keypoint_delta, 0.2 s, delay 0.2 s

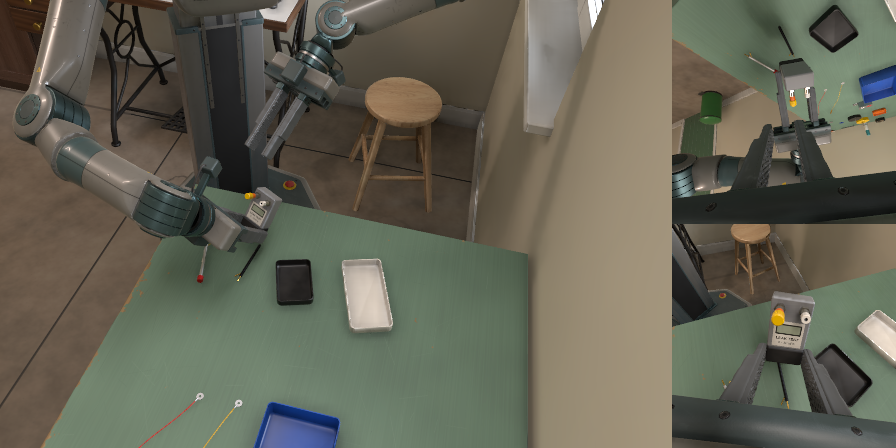R -114 819 725, 40 74 54, 77 6 -64, 48. L -94 681 799, -49 60 -63, 79 0 -61, 29. Camera 918, 5 74 67, 100 -6 0

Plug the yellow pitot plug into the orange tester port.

R594482498478551424475527458 L567452559499501502500501502
